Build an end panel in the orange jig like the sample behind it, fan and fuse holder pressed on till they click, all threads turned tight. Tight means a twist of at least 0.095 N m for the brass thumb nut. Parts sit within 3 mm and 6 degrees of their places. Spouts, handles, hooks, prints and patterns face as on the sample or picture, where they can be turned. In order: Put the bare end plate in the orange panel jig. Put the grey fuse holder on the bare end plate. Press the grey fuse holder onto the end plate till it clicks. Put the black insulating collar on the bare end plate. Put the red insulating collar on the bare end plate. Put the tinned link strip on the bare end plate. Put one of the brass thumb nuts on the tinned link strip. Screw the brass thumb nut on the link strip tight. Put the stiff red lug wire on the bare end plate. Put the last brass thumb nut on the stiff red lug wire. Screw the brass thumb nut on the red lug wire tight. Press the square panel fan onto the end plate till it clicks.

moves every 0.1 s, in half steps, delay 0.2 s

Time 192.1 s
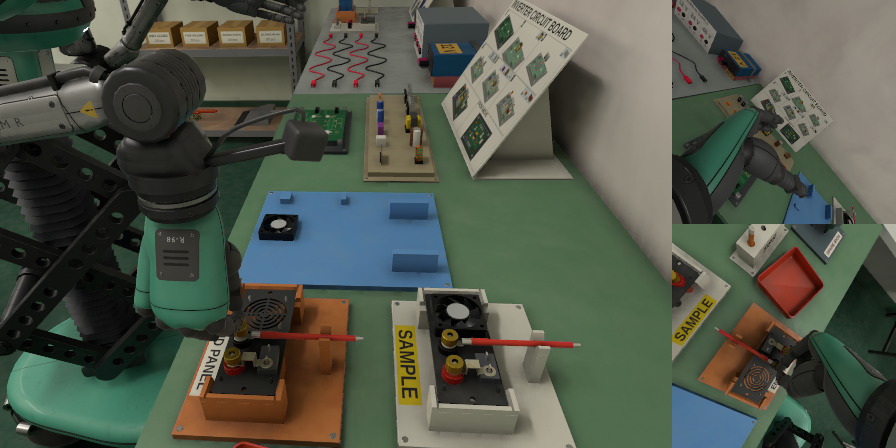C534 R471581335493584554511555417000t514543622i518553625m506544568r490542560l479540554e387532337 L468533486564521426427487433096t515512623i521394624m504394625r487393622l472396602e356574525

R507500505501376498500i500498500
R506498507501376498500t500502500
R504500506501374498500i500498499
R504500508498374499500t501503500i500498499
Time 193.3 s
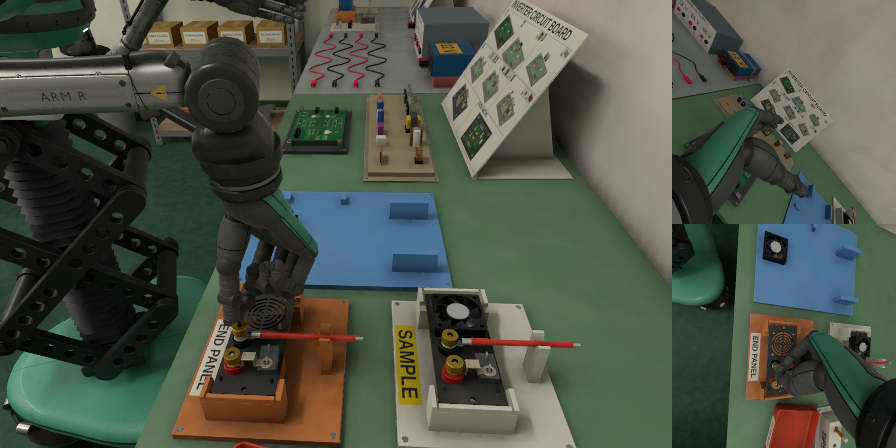C534 R472581334479584450533555577000t514541624i517551625m506544572r490540564l479539557e394522333 L468533486564521426427487433096t515512623i521394624m504394625r487393622l472396602e356574525

R491502501499376502500m500500497e482494497
R490504498499376502500r500501498l500500499e480490497
R491506497500374500500
R493508495502380501500
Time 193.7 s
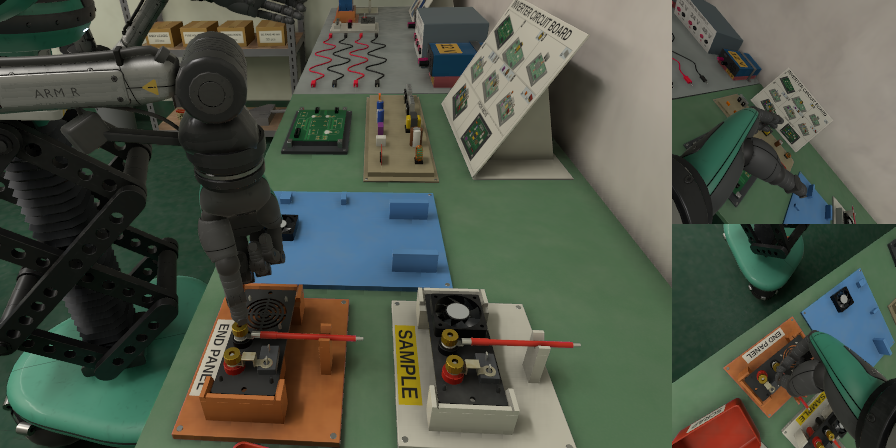C534 R472582335525584451462555574000t515540624i517552625m506544569r490540561l479540555e390522333 L468533486564521426427487433096t515512623i521394624m504394625r487393622l472396602e356574525

R494514498500420500500
R496520500499470502500
R500518504499536502500
R509514505500590500500
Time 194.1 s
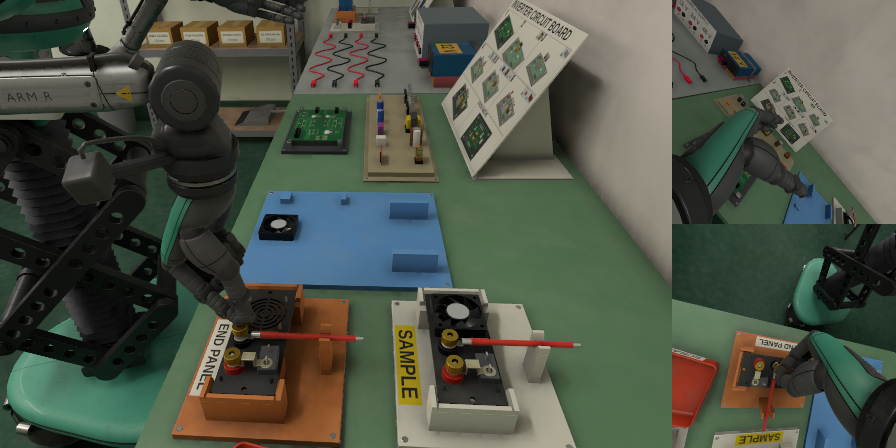C534 R471583335550584478424555534000t515539624i517550624m506544568r490541560l479540555e386522333 L468533486564521426427487433096t515512623i521394624m504394625r487393622l472396602e356574525

R514510503500620500500i500503501
R515510501502626501500t501505498
R514510497502628501500
R513510494502628501500
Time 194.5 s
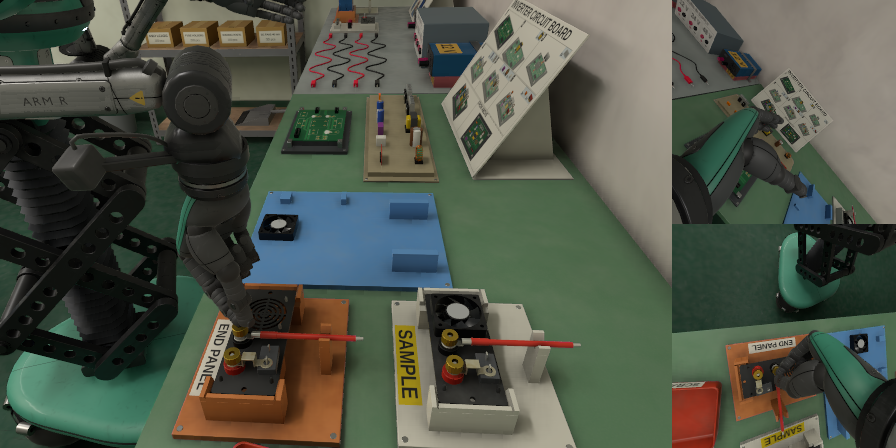C534 R472584336529584453456555571000t514537624i518547623m506544568r490541560l479540554e392524333 L468534487564521426427487433096t515512623i521394624m504394625r487393622l472396602e355574525

R510510491500628500500
R509510488500628500500i500504502e507506503
R505510487500628500500t501505499e506506502
R503510486500626500500e499512504
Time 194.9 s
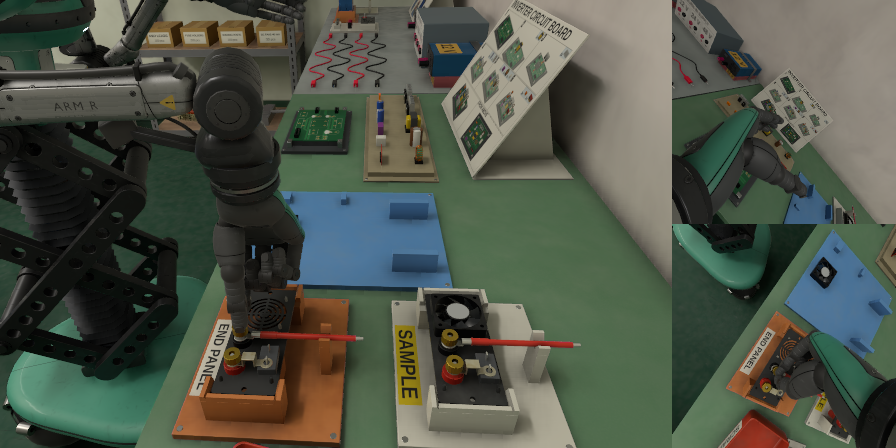C534 R473584335483584448526555580000t514536624i518547623m506544568r490541560l479540554e396525334 L468534487564521426427487433096t515512623i521394624m504394625r487393622l472396602e356574525

R499510487500626500500t500504499i499505501e494516504
R497510486500628500500e485520505
R494510487500628500500e481522506
R492510488500628500500i500505502
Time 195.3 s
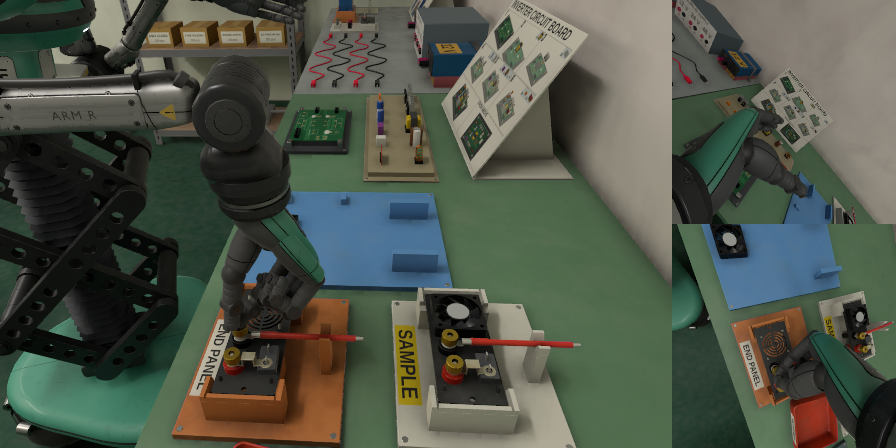C534 R473584334450584480578554532000t514536624i518547623m506544568r490541560l479540554e396527335 L468534486564521426427487433096t515512623i521394624m504394625r487393622l472396602e356575525

R491510490499628502500
R488510493499628502500
R487508495499626502500t501503499
R488508498500626500500e473532516
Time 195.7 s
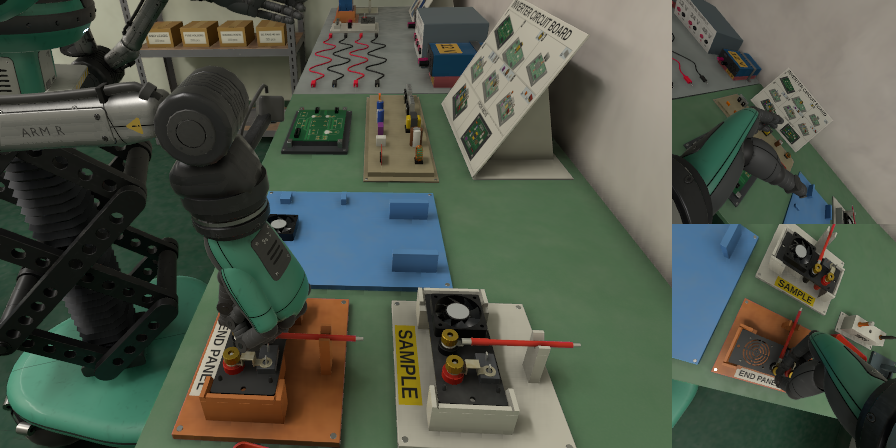C534 R472584333452584526574554461000t514536624i518547623m506544568r490541560l479540554e391533337 L468533486564521426427487433096t515512623i521394624m504394625r487393622l472396602e356575525

R487510500499628502500e474532518
R488510504501628503500e479536522
R491508507501626503500e486542525
R493508508502622501500e487526517
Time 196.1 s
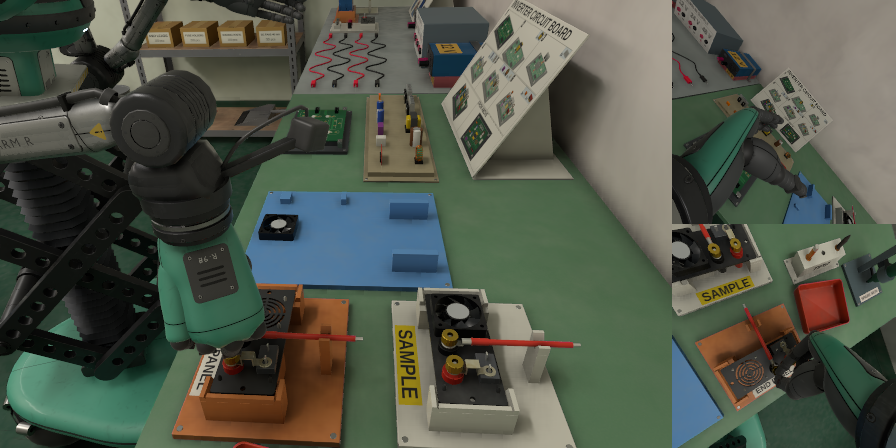C534 R470584334490584553517554418000t514536624i518547623m506544568r490541560l479540554e386540340 L468533486564521426427487433096t515512623i521394624m504394625r487393622l472396602e356574525

R497508507500584500500i499506502e490506505
R500508504499538502500i500506502
R504510501501508503500t500503499
hold
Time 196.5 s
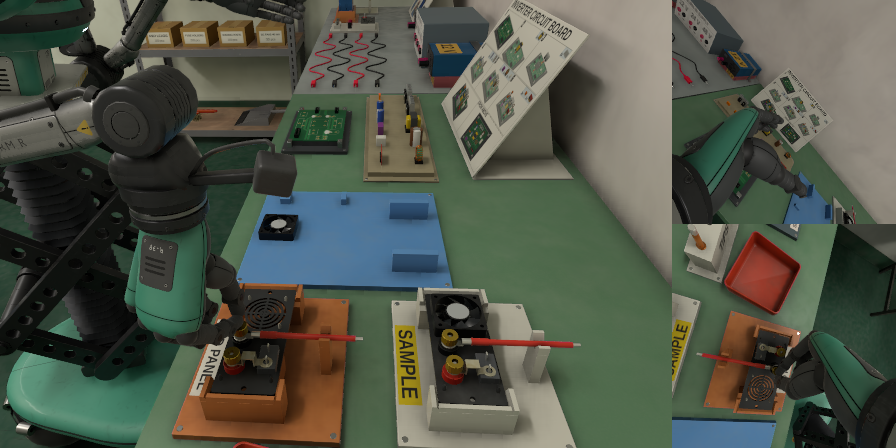C534 R470584335526584548462555425000t514536624i518547623m506544568r490541560l479540554e384542342 L468533487564521426427487433096t515512623i521394624m504394625r487393622l472396602e356574525

R504508501
R504506501
R505494504
R507480505500496500500e503480486
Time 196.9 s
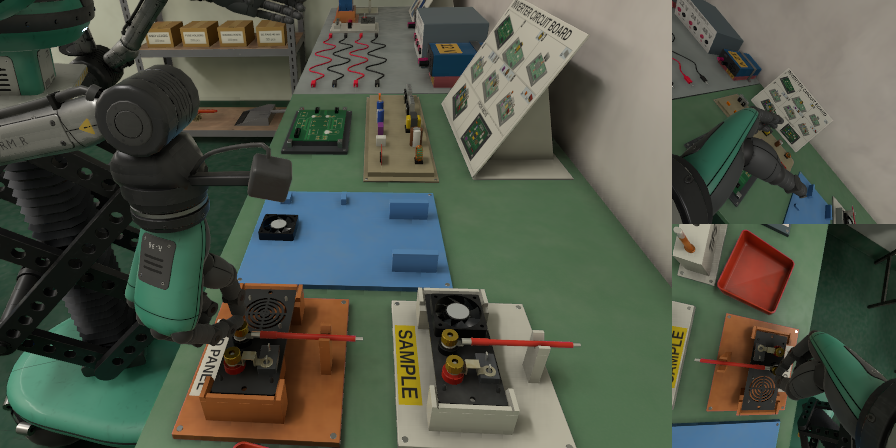C534 R470584335526584548461555426000t514536624i519547623m506544568r490541560l479540554e384542342 L468533487564521426427487433096t515512623i521394624m504394625r487393622l472396602e356574525

R508480501500458500500e503458475
R508488496500412500500t501506498i500497499r499500501e506450472
R508496496500384500500t501507498i500494498m500500499r499500499
R509500499500376500500t500497501i499502501m500500506r500499506l500499505
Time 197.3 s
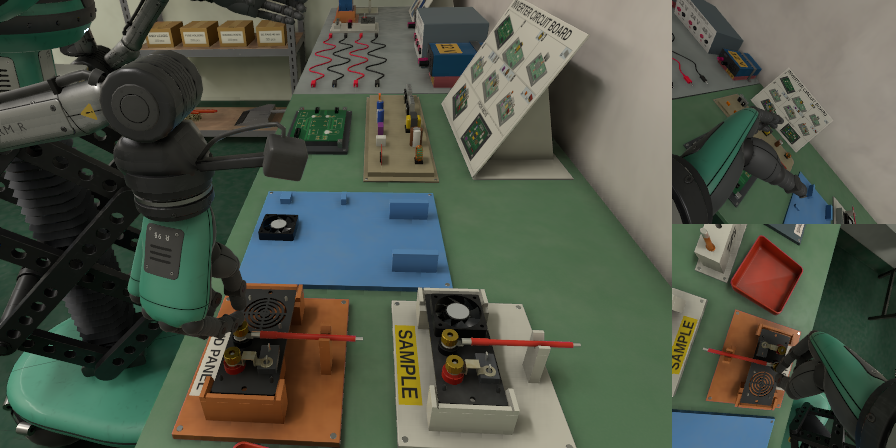C534 R471581335511584554484555418000t515539623i518552625m506544568r490541560l479540555e385536338 L468533486564521426427487433096t515512623i521394624m504394625r487393622l472396602e356574525

R511500500500376500500i499502501
R510500502500376500500t500497502
R507500503501374498500t500500501i500499500m500500502
R506498507501374498500t500502500
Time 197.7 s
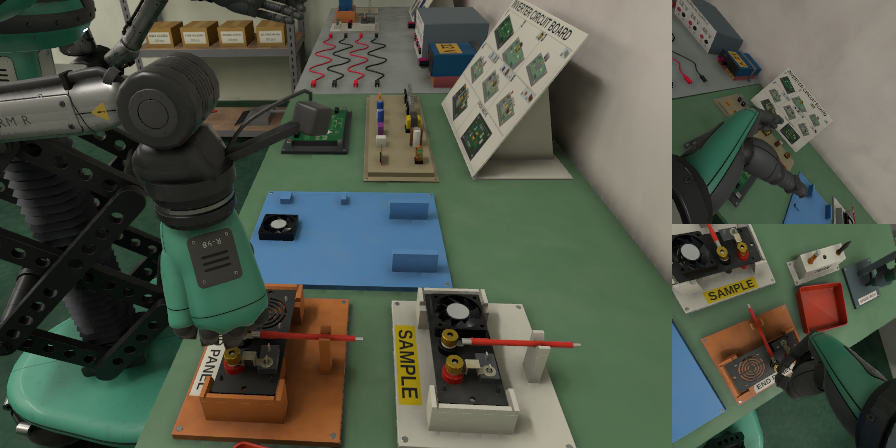C534 R471582334466583543551555434000t514537624i517554626m506544574r490540566l479539559e389530335 L468534486564521426427487433096t515512623i521394624m504394625r487393622l472396602e356574525

R504498508501376498500t501504500
R504500508500376500500i500499500
R502500507498376499500t500503500
R501500509499376497500i500497499e510482495
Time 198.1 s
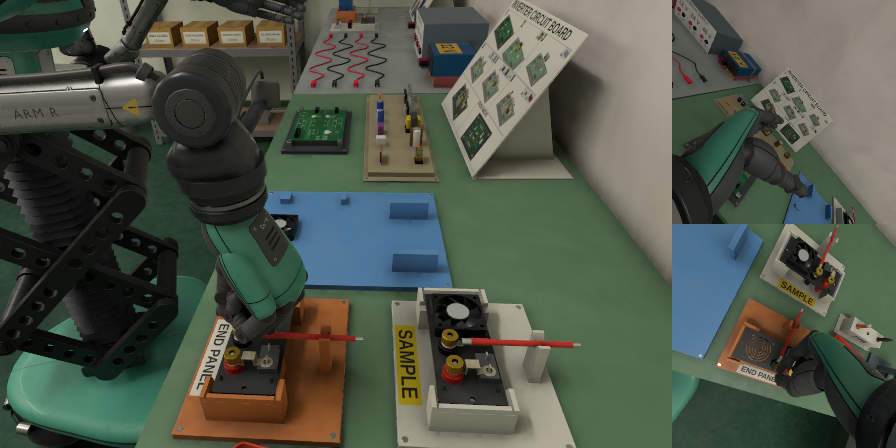C534 R471581334445584502584555498000t515540624i517553626m506543574r490540566l479539559e394526334 L468533486564521426427487433096t515512623i521394624m504394625r487393622l472396602e356574525

R497500509501376498500t501507497i501492497m500500498r500500498l500500499e504482495
R495498509500374500500t501511496i501488496m500500497r500500497l501500497
R493500508500374500500t501504499i500495499m500500497
R493498506500376500500t501503499i501497499m500500497r500500497l501501497
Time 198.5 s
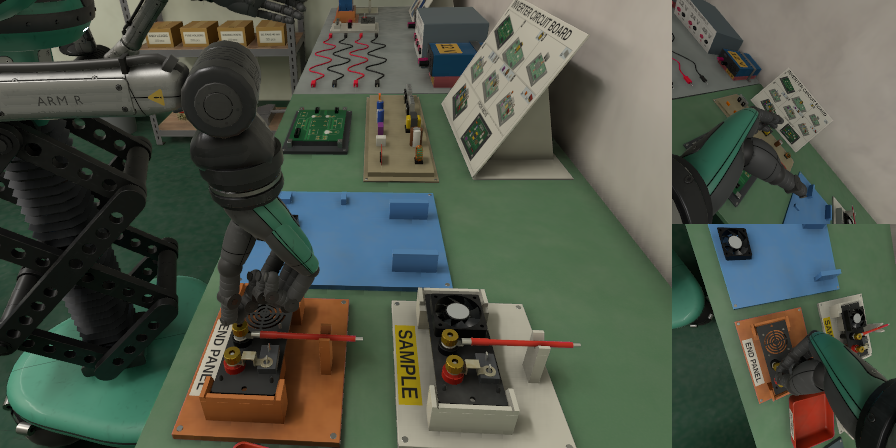C534 R472582334460584463562554556000t515541624i517551625m506543573r490540565l478539559e395523333 L468533486564521426427487433096t515512623i521394624m504394625r487393622l472396602e356574525

R492500504502376501500t501503499i501497499m500500497r500500497
R491500501502376501500t501505499i501496499m500500497r500501498l500501498e486494497
R491502501499376502500t501504499i499500500m500500499l500501500
R492504499498376499500i500501500m500500502r500500502l500500502
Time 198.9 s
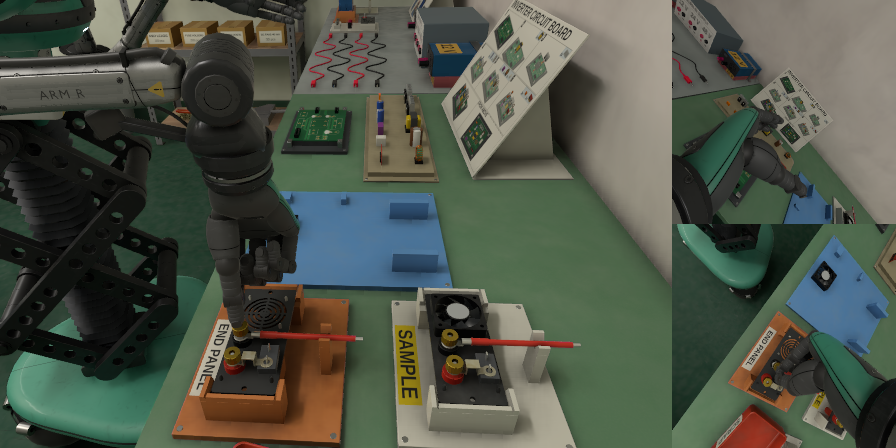C534 R472581335508584447488554583000t514539625i518549625m506544569r490540561l479540555e393523333 L468534486564521426427487433096t515512623i521394624m504394625r487393622l472396602e356574525

R493504497500376500500t501506498i501497499m500500502
R491508495499380502500t501506498m500500501r499500500l500499500
R495514496500418500500t501504499i500500499r499500500l500499500
R496522500500470500500m500500501
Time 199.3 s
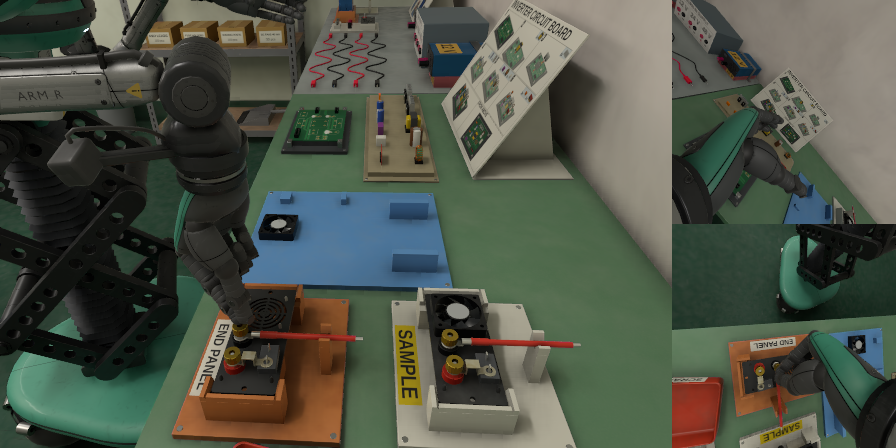C534 R472582335543584467434555552000t514539625i518550625m506543570r490540563l479540557e389523333 L468533486564521426427487433096t515512623i521394624m504394625r487393622l472396602e356575525

R500518504500538500500t500503499i499502500m500500502r500500502l500500501
R508514507501590503500l500500502
R513510505501618503500m500500502r500500502
R512510502502626501500i500507502l501500501
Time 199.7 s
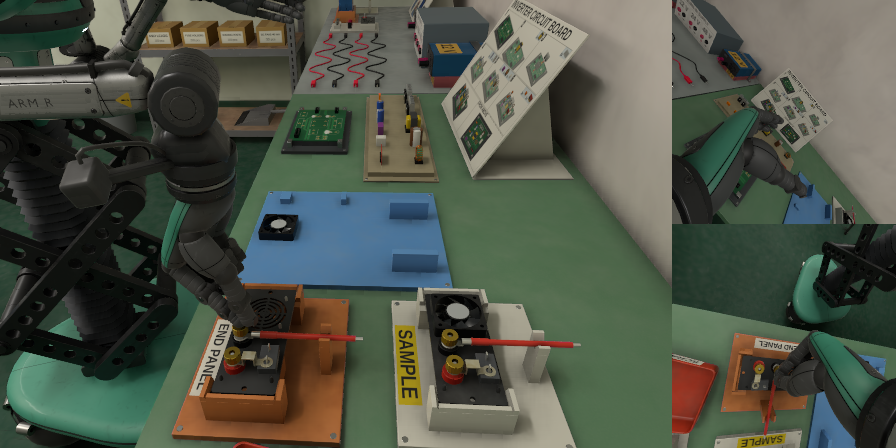C534 R471584336542584465436555553000t514535626i518544623m506543572r490540564l478539557e388524333 L468533487564521426427487433096t515512623i521394624m504394625r487393622l472396602e356575525

R511510500502628501500i500508502e525504503
R510510495502628501500t501507498e523500502
R509508493500628500500e516500502
R507508492500628500500e512506502
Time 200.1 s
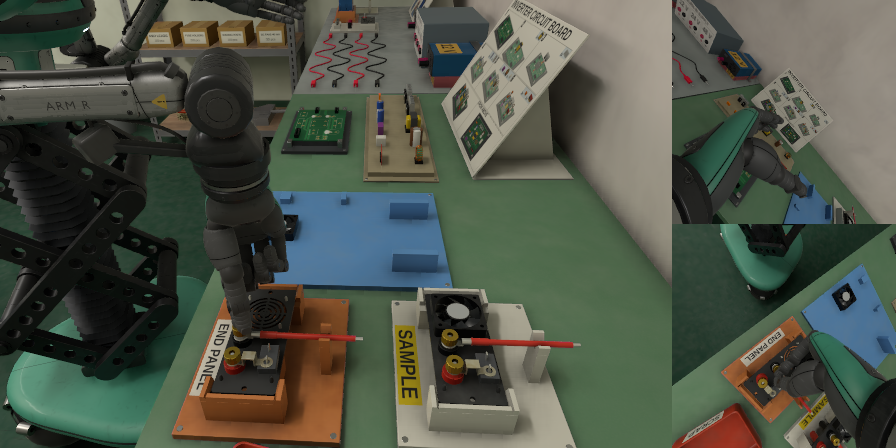C534 R472584335500584446499554584000t514534625i519544623m506543573r490540565l479539558e394524334 L468533487564521426427487433096t515512623i521394624m504394625r487393622l472396602e356574525

R506510489501628498500i500508502m500500499e503512503
R504510489501628498500i500508502r500500499e499514504
R500508487501628498500i500508502l500500499
R499508487500628500500i500508502
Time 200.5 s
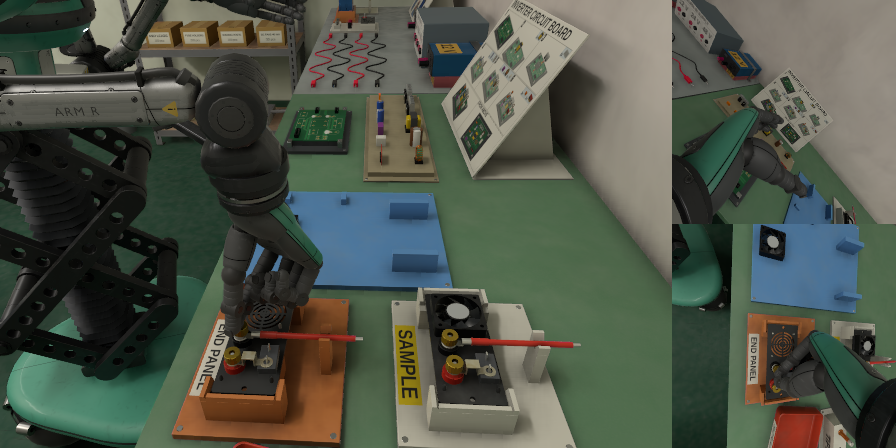C534 R473584334459584465564554555000t514535625i519544623m506543572r490540565l479539558e396525334 L468534487564521426427487433096t515512623i521394624m504394625r487393622l472396602e356575525

R496510488500626500500i499508502m500500499
R493510489500626500500t500506498i499508502e480524508
R493508491500628500500i500509502e476524508
R490508492500628500500i500509502e472528511
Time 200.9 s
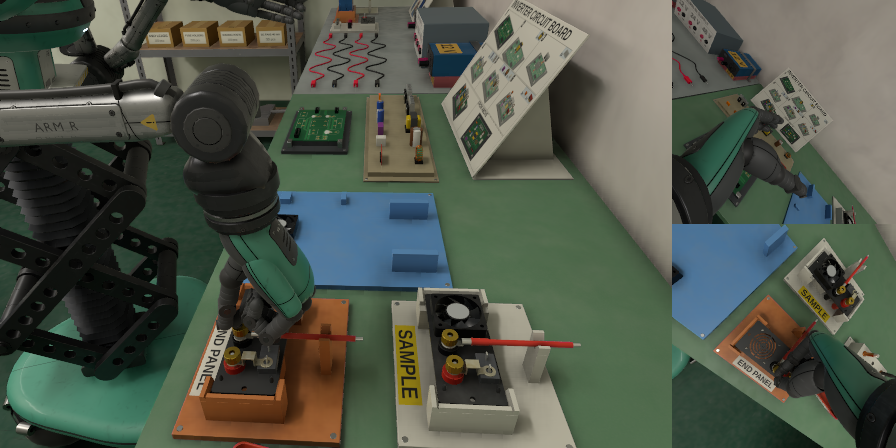C534 R472584334447584509583554487000t513534625i519544623m506543571r490540564l479539558e394530335 L468533486564521426427487433096t515512623i521394624m504394625r487393622l472396602e356574525

R489508494500628500500i500508502m500500499r500501499l500500499e473536516
R488508498499628502500t501507498i500508501r500501498e475534516
R489508500499628502500m500500498l500501498e478536519
R490508503499626502500r500500498e479538522
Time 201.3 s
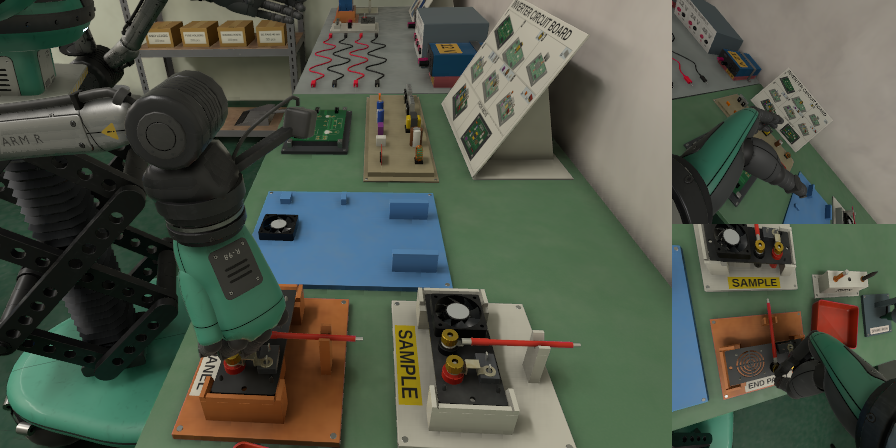C534 R471584334468584544551554433000t513535625i519544623m506543571r490541563l478539557e389534337 L468533486564521426427487433096t515512623i521394624m504394625r487393622l472396602e356574525

R490508505500626500500e485540524
R492508505502622501500m500500499r500500499e486524514
R496506505501584503500e492506504
R499506502501538503500i500506502
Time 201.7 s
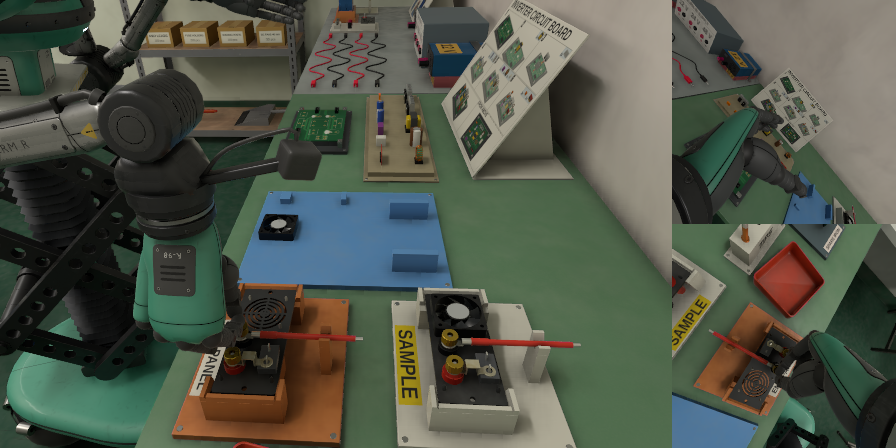C534 R470585335519584552474555421000t513537624i519547622m506543569r490541561l478540555e384543342 L468534487564521426427487433096t515512623i521394624m504394625r487393622l472396602e356575525

Rt500504498
hold
Ri500506503
R503506499
